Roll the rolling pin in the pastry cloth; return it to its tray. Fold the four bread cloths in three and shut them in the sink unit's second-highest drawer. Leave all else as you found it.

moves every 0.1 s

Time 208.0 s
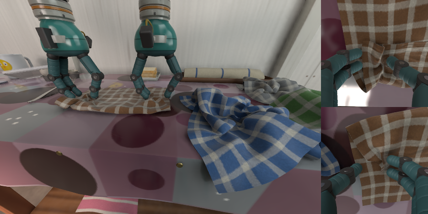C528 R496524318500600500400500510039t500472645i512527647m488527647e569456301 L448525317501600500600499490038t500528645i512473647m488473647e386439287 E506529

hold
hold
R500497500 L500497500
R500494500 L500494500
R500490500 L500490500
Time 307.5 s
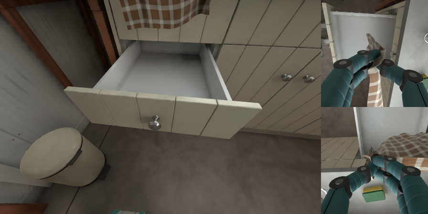C549 R525459338501599511401500512000t500497646i512505647m488504647e584420292 L475460344502599514512485598000t500505644i512501646m488499647e410422304 E507549

R503536512497500501500 L502535513496500500500
R502536511497500501500 L501535512496500501500
R501536509497500500500 L501536510497500501500e503513506
R501536508498500500500 L501537509497500500500
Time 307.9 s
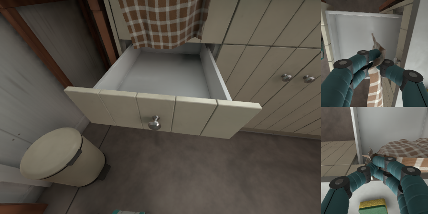C549 R525475343501600505401500512000t500497646i512505647m488504647e584429295 L476475349501600509512491599000t500505644i512501646m488499647e412429308 E507549

R501537507498500500500e500516505 L501537508497500500500
R501537507498500500500e499516505 L501537507497501500500
R501536506498500501500e500516505 L501536506497501500500
R501535505498500501500 L500534506497500500500
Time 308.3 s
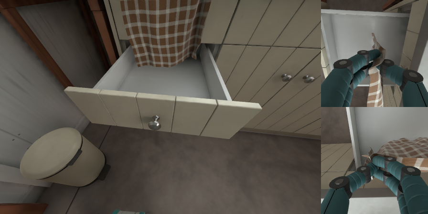C549 R526491346500600502401500512000t500497646i512505647m488504648e583436298 L476492353501600504513496599000t500505644i512501646m488499647e413436310 E507549

R501528505 L501528505498500501500
R501523504499500500500 L501523504498500501500
R501517503 L500517503
R500510502 L500510502
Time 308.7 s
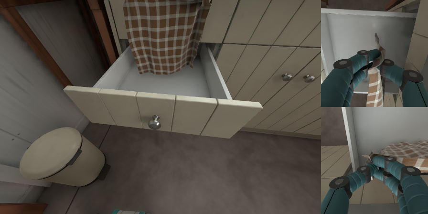C549 R526501348500600500401500512000t500497646i512505646m488504648e583442299 L476502354500600501512500599000t500505644i512501646m488499647e415441312 E507549

R500504501 L500504501
L500501500
hold
hold
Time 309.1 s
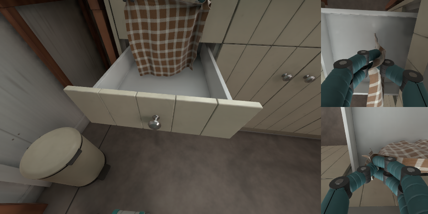C549 R526502349500600500401500512000t500497646i512505646m488504648e583442299 L476503355500600501512499599000t500505644i512501646m488499647e415442313 E507549

hold
L499500500499500500500
L499499499
hold
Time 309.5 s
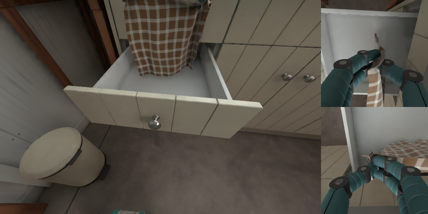C549 R526502349500600500401500512000t500497646i512505646m488504648e583442299 L476503355500600500512500599000t500505644i512501646m488499647e415442313 E507549

hold
hold
hold
hold
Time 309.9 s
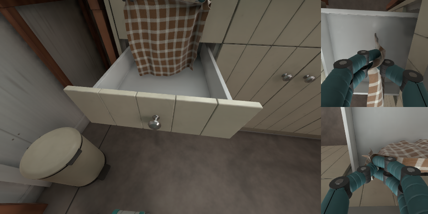C549 R526502349500600500401500512000t500497646i512505646m488504648e583442299 L476503354500600500512500599000t500505644i512501646m488499647e415442312 E507549

hold
hold
hold
hold
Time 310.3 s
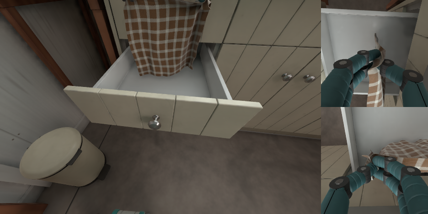C549 R526502349500600500401500512000t500497646i512505646m488504648e583442299 L476503354500600500512500599000t500505644i512501646m488499647e415442312 E507549

hold
hold
R500504498 L500502500
R500508495499501500500 L500504500
R500512492 L500508499
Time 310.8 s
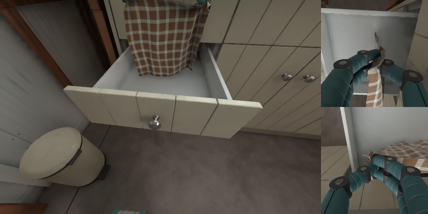C549 R526504348500600500401500512000t500497646i512505646m488504648e583443299 L476504355500600500512500599000t500505644i512501646m488499647e415442313 E507549

R499515490 L500510496
R499516487 L499512492
R499515485 L498513490
R498515485 L498514488500500499500
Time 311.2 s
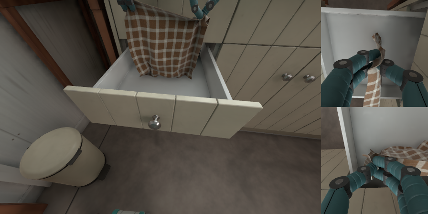C549 R525511342500600500401500513000t500497646i512505646m488504648e586446299 L476509352500600500512500599000t500505644i512501646m488499647e413444312 E507549

R498515485 L497514487
R498515485e505502498 L497513486
R499514484 L498513486
R499514484 L498514486
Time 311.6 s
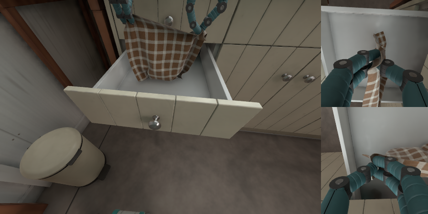C549 R524517336500600500401500513000t500497646i512505646m488504648e588448298 L475515346501600500512500599000t500505644i512501646m488499647e410447311 E507549

R499515485 L498515486
R498514486 L497514487
R498515485 L497514486e495503498
R498515484 L498514485e496501498
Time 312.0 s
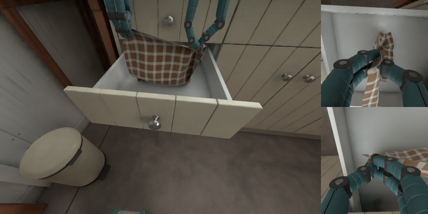C549 R524524329500600500401500513000t500497646i512505646m488504648e590451297 L474522339500600500512500599000t500505644i512501646m488499647e407449310 E507549

R499515485 L498514485
R499515485 L498515486
R498514486 L497515486
R499511489 L498511489
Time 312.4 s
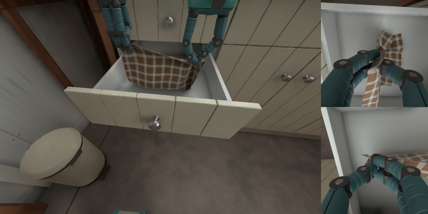C549 R523531323500600500401500513000t500497646i512505646m488504648e591454297 L474529333500600500512500599000t500505644i512501646m488499647e406451309 E507549

R500508492 L499507493
R500504496 L499503497
L499501499
hold
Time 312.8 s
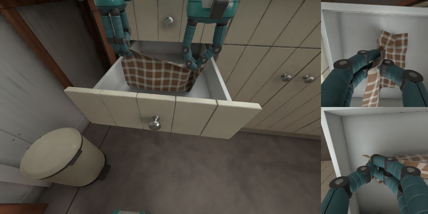C549 R523533321500600500401500513000t500497646i512505647m488504648e591456297 L473531331500600500512500599000t500505644i512501646m488499647e405452309 E507549

hold
hold
R501502503 L500502503
R501505506 L500505506
R502510509500499500500 L501509510
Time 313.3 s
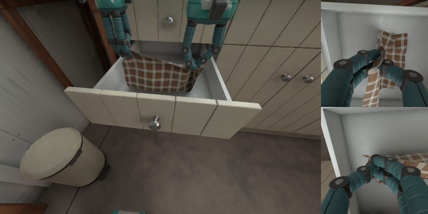C548 R523534322500600500401500513000t500497646i512505647m488504648e591456297 L473532332500600500512500599000t500505644i512501646m488499647e405453309 E507549

R502513512 L501512513
R502515513 L502514514
R503515514 L501514514
R503515514 L501514514
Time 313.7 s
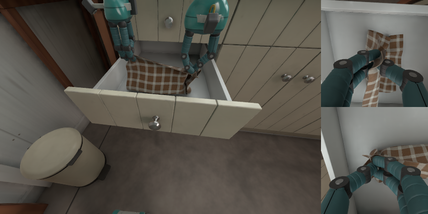C549 R523539327500600500401500512000t500497646i512505646m488504648e589460298 L474537337500600500512500599000t500505644i512501646m488499647e408457311 E507549

R502515514 L502514514
R502514514 L501514515500501501500
R503514514 L501514515
R503514514 L502514515500500500500
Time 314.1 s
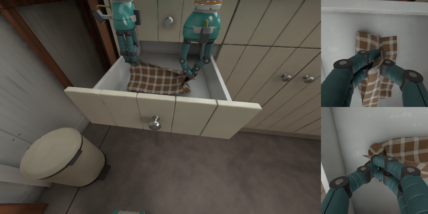C549 R524546333500600500401500512000t500497646i512505646m488504648e586464298 L475544344500600500513500599000t500505644i512501646m488499647e412461312 E507549

R503514515 L502514514
R502514515 L501514514
R502514513e491506503 L501514514
R502511510 L501511511
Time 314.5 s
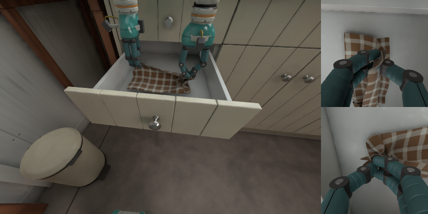C549 R525552339500600500401500512000t500497646i512505646m488504648e583468299 L476550350500600500513500599000t500505644i512501646m488499647e417465313 E507549

R502507508 L500507507
L500502504
hold
hold
hold
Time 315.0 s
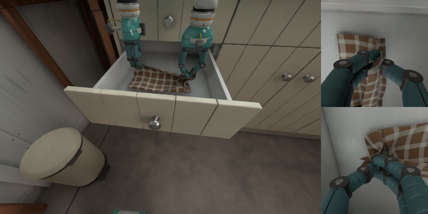C549 R525553342500600500401500512000t500497646i512505646m488504648e582469299 L476551352500600500513500599000t500505644i512501646m488499647e418466314 E507549

R500497499500502499500 L499496499
R500492497500505499500 L499492497
R501486495500509500500 L499486494
R501482493500513500500 L499482492e493485499
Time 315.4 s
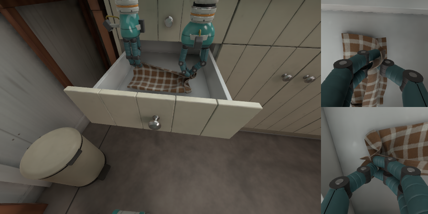C549 R525550340500600500402500519000t500497646i512505647m488504647e583467299 L476548350500600500513500599000t500505644i512501646m488499647e417465313 E507549

R500480492500515500500 L498479491
R500480492500515500500 L498479491
R501481492500515499500 L498480491
R500481492500515499500 L498480491
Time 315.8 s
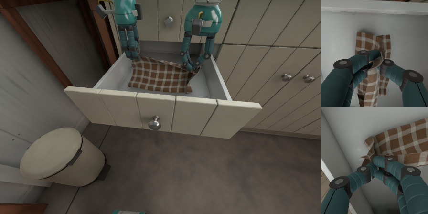C549 R525541337500600500409500541000t500497646i512505647m488504647e586462299 L475540346500600500513500599000t500505644i512501646m488499647e413459313 E507549

R500481492500515500500 L498480491
R501481492500516500500 L498480491
R501481492500516500500e506487498 L498480490
R501481492499516500500e505486498 L498480491
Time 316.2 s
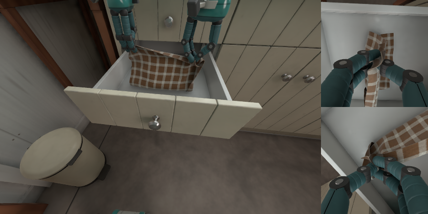C549 R525533333500600501420500560000t500497646i512505647m488504647e589457298 L475531342500600500513500599000t500505644i512501646m488499647e410454311 E507549

R501482491499516499500 L498481491
R501482492500516499500 L498482491
R500486494500512500500 L498486493
R501491496500508500500 L498490495500499500500
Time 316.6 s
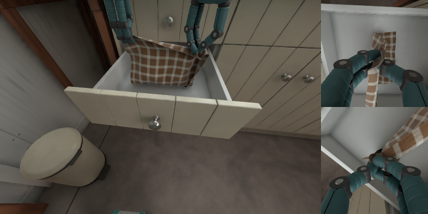C548 R525526330500600500435500576000t500497646i512505647m488504647e591453297 L475524339500600500513500599000t500505644i512501646m488499647e408450310 E507549

R501496498 L498495498
R502499499499502499500
R502500500
hold
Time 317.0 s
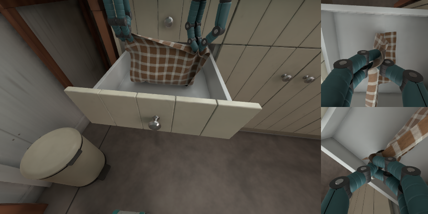C549 R525525329500600500438501579000t500497646i512505647m488504647e591452297 L474523338500600500512500599000t500505644i512501646m488499647e407449310 E507549

R501501500500500500500
R501501501500498500500
R501502501500495500500 L499500501
R501503502500491500500 L499502502
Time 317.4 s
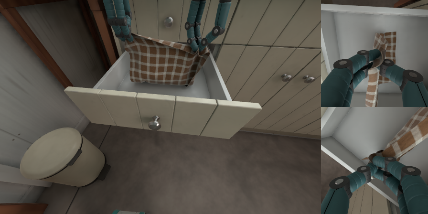C549 R525525329500600500435500576000t500497646i512505647m488504647e591452297 L474523338500600500512500599000t500505644i512501646m488499647e407449310 E507549

R500504503500486500500 L499503503
R500505504500484500500 L499504504
R500505504500483500500 L499504504
R499505504500482500500 L499504503
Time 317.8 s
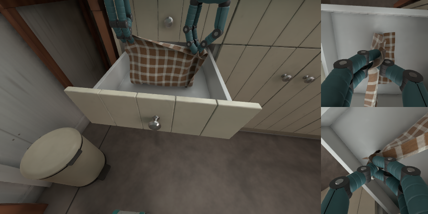C549 R525527330500600500420500560000t500497646i512505646m488504648e590454297 L474524340500600500512500599000t500505644i512501646m488499647e408450310 E507549

R499505504500482500500e496500502 L499504503
R499506505500482500500 L500505505499501500500
R500507507500482500500 L500507507
R501511509500483500500 L501510510
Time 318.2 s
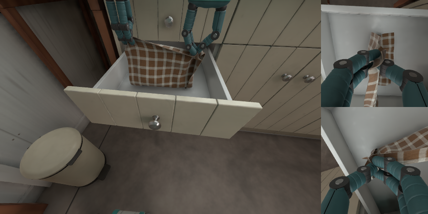C549 R524529333500600500407500538000t500497646i512504646m488504648e589454298 L474527342500600499513501599000t500505644i512501646m488499647e409452311 E507549

R501514511500483500500 L502513513
R501516513500483500500 L502515514
R501516514500484500500 L501515514
R502516514500486500500 L501515514
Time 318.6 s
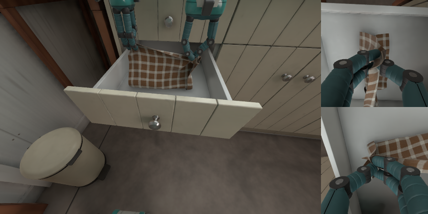C549 R525534337500600500401500517000t500497646i512504646m488504648e586459299 L475532347500600499513501599000t500505644i512501646m488499647e412456313 E507549

R502516514501490500500 L502515515
R502515514501494500500 L502516515
R502516514 L501515514501500500500
R503516514 L501515514
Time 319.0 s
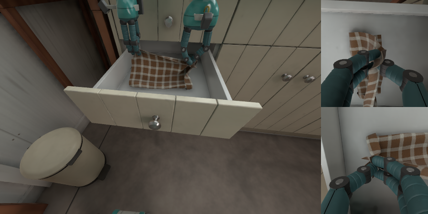C549 R525542344500600500400500504000t500497646i512504646m488504648e582464300 L476539354500600499512500599000t500505644i512501646m488499647e417460314 E507549

R502515514 L501515514
R502513512 L501513512
R502510508 L501509509
R501505505 L500505505
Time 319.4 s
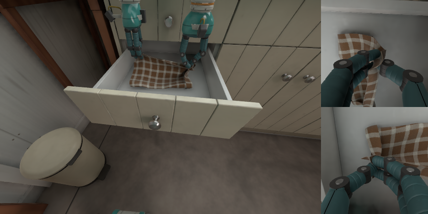C549 R526547349499600500400499504000t500497646i512504646m488504648e579468300 L476545358500600500513500599000t500505644i512501646m488499647e421464315 E507549

hold
hold
R501500501
R501497504 L500497503
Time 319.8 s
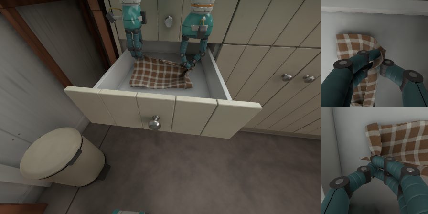C549 R526547350499600500400499504000t500497646i512504646m488504648e578468301 L477546359500600500513500599000t500505644i512501646m488499647e421465315 E507549

R501495506500499499500 L501495506
R501495506 L501495506
R500497504
R500502498e500497500 L500502497
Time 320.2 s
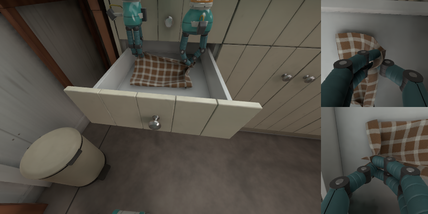C549 R526546352500600500400500503000t500497646i512504646m488504648e577467301 L477544361500600500512500599000t500505644i512501646m488499647e423464315 E507549

R499507492 L499507492
R499509490 L499511489
R499511489 L498511489
R499510489 L498510489e496500499
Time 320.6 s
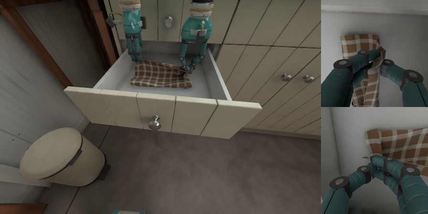C549 R526550348500600500400500503000t500497646i512504646m488504648e578468300 L476549357500600500512500599000t500505644i512501646m488499647e421466314 E507549

R499509489 L499510489
R499509490 L499509489
R498509490 L498510488
R498508490 L498509488
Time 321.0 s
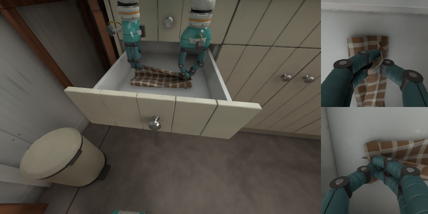C549 R525554343500600500400500503000t500497646i512504646m488504648e580470300 L476553352500600500513500599000t500505644i512501646m488499647e419466314 E507549

R499507489 L498509487
R499508489 L498509487
R499508490 L498509488
R499507491 L499508490
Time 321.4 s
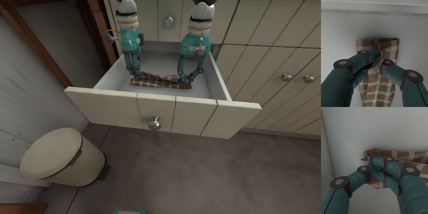C549 R525558339501600500400501503000t500497646i512504646m488504648e581472299 L475557346500600500512500599000t500505644i512501646m488499647e416468313 E507549

R499505493 L499506492
L500503495
R500501499 L500501498
hold
hold
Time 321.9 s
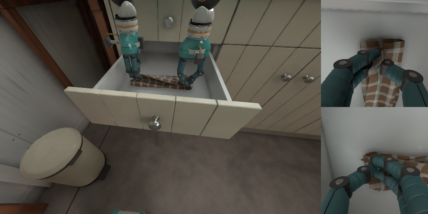C549 R524559337501600500400501503000t500497646i512504646m488504648e582472299 L475558344500600500512500599000t500505644i512501646m488499647e416469312 E507549

hold
hold
hold
R499500500
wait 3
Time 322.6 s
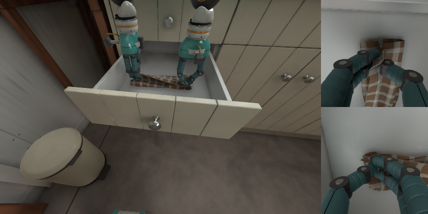C549 R524559337501600500400501504000t500497646i512504646m488504648e581472299 L475558344500600500512500599000t500505644i512501646m488499647e416469312 E507549

L500500500503500500500
R500501499 L500500499506500500500
L500501499510500499500
R500501499500501500500 L499501498513500498500
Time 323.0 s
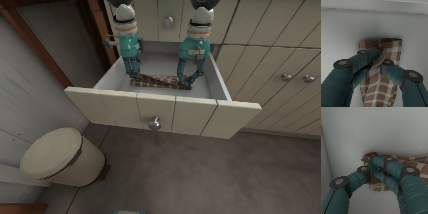C549 R524559337501600500400501503000t500497646i512504646m488504648e581473299 L475558345500600509512491599000t500505644i512501646m488499647e414468312 E507549

L499502497514500498500
L500501498515500498500
R501501500500501501500 L501501498515500498500
L500502498515500498500
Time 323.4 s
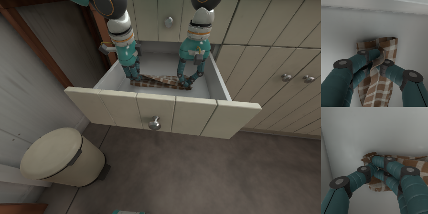C549 R524559337500600500400500505000t500497646i512504646m488504648e582473298 L475559344503595531511469594000t500505644i512501646m488499647e409469310 E507549

R500501499 L500502498515500498500e493508496
R499501499500501500500 L500501498514500498500
L500501499511500498500
R500500500 L500501499508500499500
